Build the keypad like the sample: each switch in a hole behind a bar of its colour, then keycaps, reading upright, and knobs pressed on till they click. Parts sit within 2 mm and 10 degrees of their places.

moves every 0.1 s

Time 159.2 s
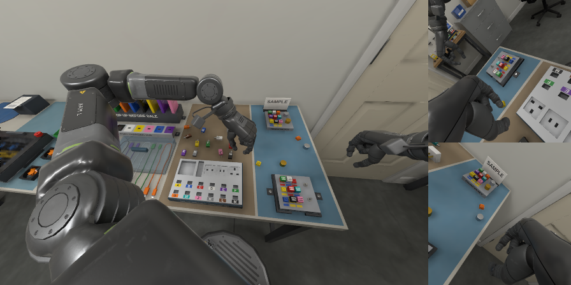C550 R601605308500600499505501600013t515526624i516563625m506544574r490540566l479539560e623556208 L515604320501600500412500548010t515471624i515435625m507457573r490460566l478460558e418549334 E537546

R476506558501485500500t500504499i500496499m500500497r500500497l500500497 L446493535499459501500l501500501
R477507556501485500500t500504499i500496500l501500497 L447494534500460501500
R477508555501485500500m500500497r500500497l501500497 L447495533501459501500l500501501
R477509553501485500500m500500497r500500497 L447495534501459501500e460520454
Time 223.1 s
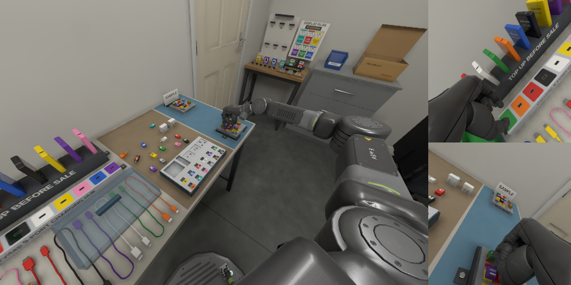C545 R520620396474596512429473565000t521544580i518545623m506544574r490541566l478539560e599566317 L360601243500600500563500423010t515471624i516436625m506457574r490460566l479461560e388569148 E471540

R500514499499500499500i500501500
R501515500i499503501
Ri499503501
hold
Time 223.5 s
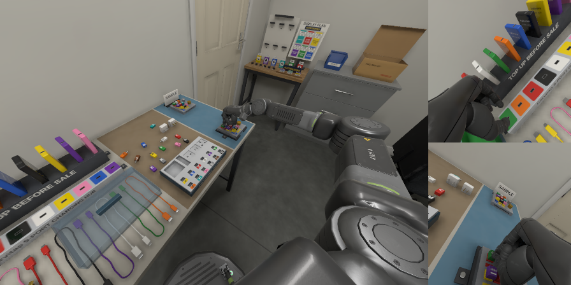C545 R520620397473596512430472565000t521544580i518544623m506544574r490541566l478539560e599567318 L360601243500600500564500423010t515471624i516436625m506457574r490460566l479461560e388569149 E471540

Ri499504501
hold
Ri499507502
R501513499i498509503
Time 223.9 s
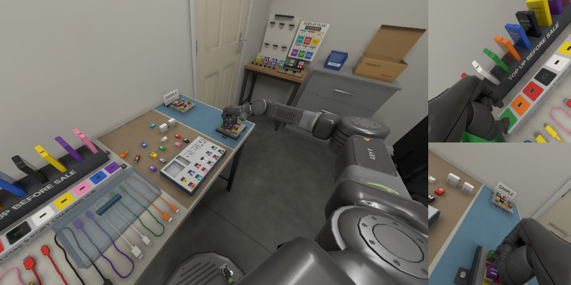C545 R520620397473596512430472565000t521543580i518544623m506544574r490541566l478539560e599567318 L360601243500600500564500423010t515471624i516436625m506457574r490460566l479461560e388569149 E471540

R501509499
R500504500i499506502
R500499501i499507502
R501495502
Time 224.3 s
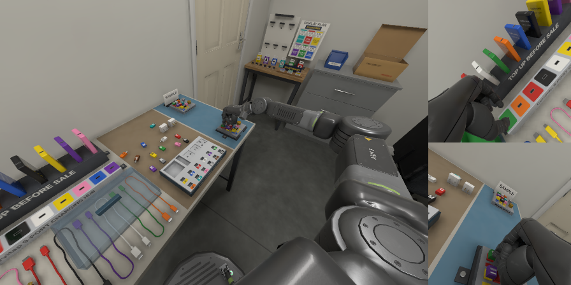C545 R521620396475596511429474565000t521544580i517549625m506544574r490541566l478539560e599566317 L360601243500600500563500423010t515471624i516436625m506457574r490460566l479461560e388569148 E471540

R504493506i499505502
R506493509i500499500
R506497509i501496499
R505501507i501496499
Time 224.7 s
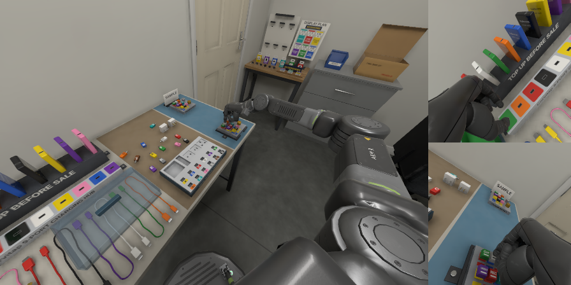C545 R523618398475596511429474565000t521544580i517551625m506544574r490541566l478539560e599566317 L360601243500600500563500423010t515471624i516436625m506457574r490460566l479461560e388569148 E471540

R503504504
R501507502
R500509500
R500511500
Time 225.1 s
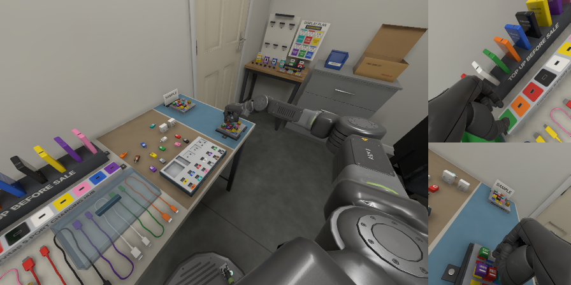C545 R523620400474596511429473565000t521544580i518548625m506544574r490541566l478539560e598567318 L360601243500600500564500423010t515471624i516436625m506457574r490460566l479461560e388569148 E471540

R501515499
R501518499
R501518500
Ri499500500
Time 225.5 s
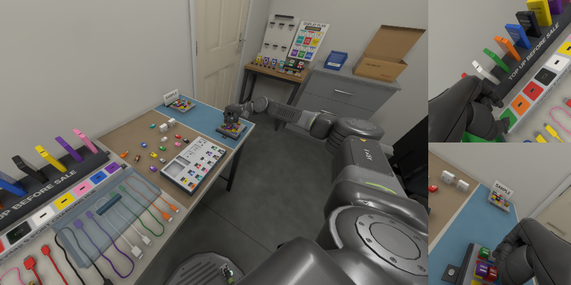C545 R523620401473595513430471565000t521544580i518547624m506544574r490541566l478539560e598568319 L360601243500600500564500423010t515471624i516436625m506457574r490460566l479461560e388569149 E471540

hold
hold
R502518499
R502515499i499502501
R502509499
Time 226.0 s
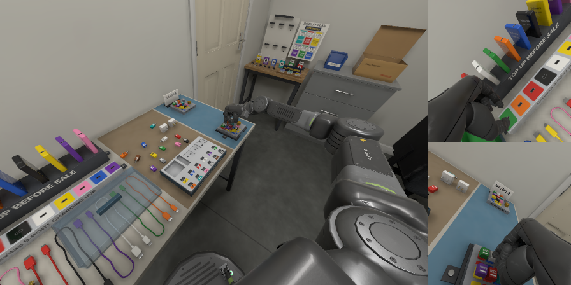C545 R523620401473595513430472565000t521544580i517547624m506544574r490541566l478539560e598568319 L360602243500600500564500423010t515471624i516436625m506457574r490460566l479461560e388569149 E471540

R502503499
R502497500i499502501
R504493503e500493501
R506492507
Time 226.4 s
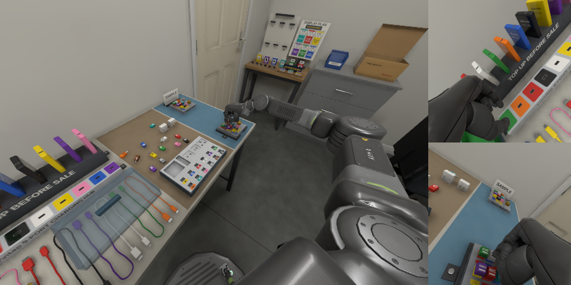C546 R524619400475596511429474565000t521544580i517548625m506544574r490541566l478539560e598567318 L360601243500600500563500423010t515471624i516436625m506457574r490460566l479461560e388569147 E471540

R507494509i500499500
R505500508i500499500
R504504506
R502506503
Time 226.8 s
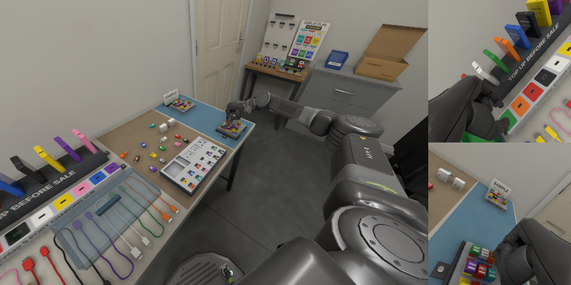C546 R526619403475596511429474566000t521544580i517548625m506544574r490541566l478539560e597567319 L360601243500600500563500423010t515471624i516436625m506457574r490460566l479461560e388569148 E471540

R501507501
R500510500
R500514499
R501518499
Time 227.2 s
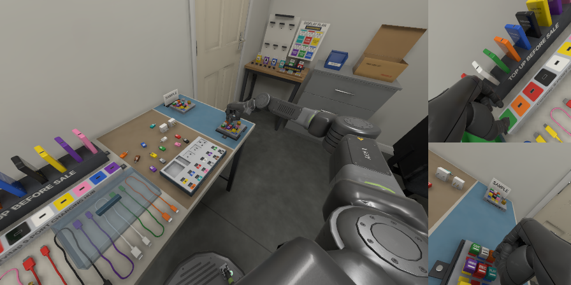C545 R526620404474596512429473565000t521544580i517547624m506544574r490541566l478539560e596568319 L360601243500600500564500423010t515471624i516436625m506457574r490460566l479461560e388569148 E471540

R501520499
hold
hold
R501513499i500502501
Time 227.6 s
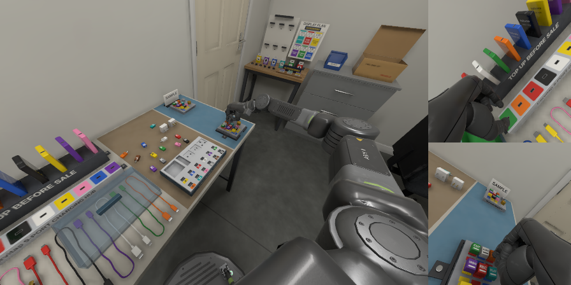C545 R526620405473595513430471565000t521544580i517547624m506544574r490541566l478539560e596569320 L360602243500600500564500423010t515471624i516436625m506457574r490460566l479461560e388569149 E471540

R501506499
R502500499
R503494498
R509493493
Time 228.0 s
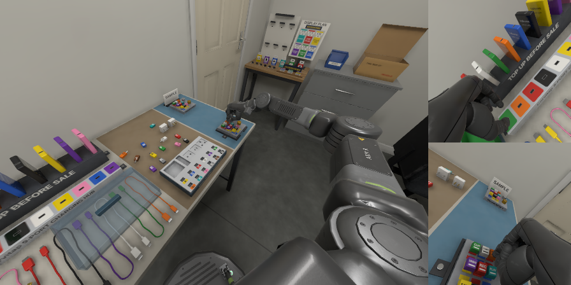C546 R527619403475596511429474565000t521544580i517548625m506544574r490541566l478539560e597568318 L360601243500600500563500423010t515471624i516436625m506457574r490460566l479461560e388569147 E471540

R515493489i500501500
R517497488i499500500
R514501491
R507504495
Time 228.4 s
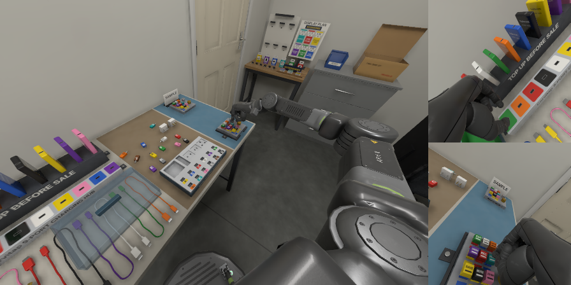C545 R532618400475596511429474566000t521544580i517547624m506544574r490541566l478539560e602567315 L360601243500600500563500423010t515471624i516436625m506457574r490460566l479461560e388569148 E471540

R503507498i500501500
R500510500
R500512500
R500515499i500499500
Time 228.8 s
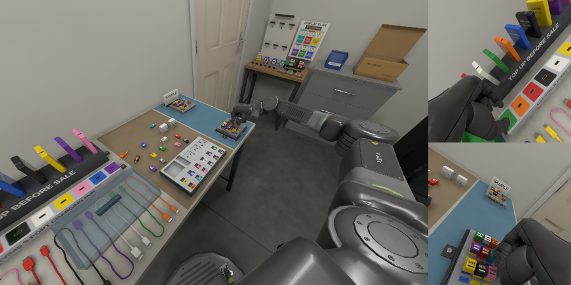C545 R533620399474596512429473565000t521544580i517548624m506544574r490541566l478539560e602567314 L360601243500600500564500423010t515471624i516436625m506457574r490460566l479461560e388569148 E471540

R501518499
R501518499i500499500
Ri500501500
hold
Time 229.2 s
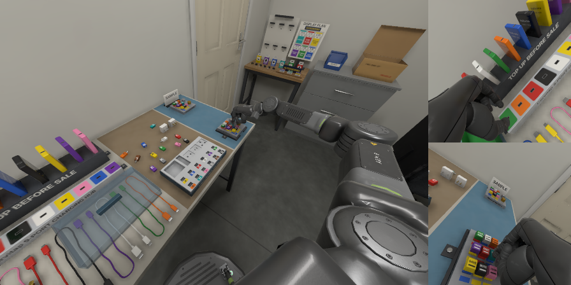C545 R533620400473595513430471565000t521544580i517547624m506544574r490541566l478539560e602568315 L360602243500600500564500423010t515471624i516436625m506457574r490460566l479461560e388569149 E471540

R500518500
Ri500501500
Ri500501500
hold
R501514498
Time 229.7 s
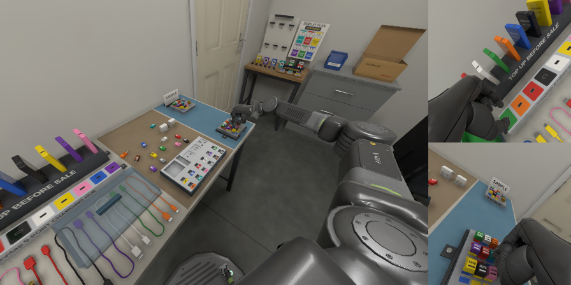C545 R533620400473595513430471565000t521544580i518546624m506544574r490541566l478539560e602568315 L360601243500600500564500423010t515471624i516436625m506457574r490460566l479461560e388569149 E471540

R501508498
R501502498
R500496498i499501501e502493499
R499493496
